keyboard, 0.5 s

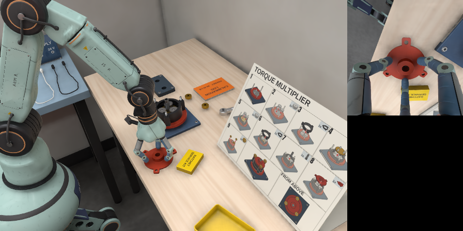R -160 765 774, 1 100 0, 89 -1 45, 61, tips 0 -39 146, 33 19 146, -33 19 147. Base. Camera 791, -8 62 78, 99 14 0

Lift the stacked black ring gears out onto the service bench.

> d2 r56 w11 z51 thumb 0 -14 0 index 13 7 0 middle -11 8 0
